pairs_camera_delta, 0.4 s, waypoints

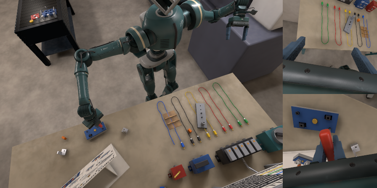R -268 190 953, 7 50 86, 63 -69 35, 16. L 600 -354 965, -1 97 23, -98 3 -20, 110. Base. Camera 1025, -7 -49 -87

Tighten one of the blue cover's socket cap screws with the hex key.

R: position x=+0 y=+0 z=+0 rotation rx=+2.2 ry=+13.8 rz=+23.8 grip=-16 | L: position x=+0 y=+0 z=+0 | base forward=+0 left=+0 turn_left=+0.0
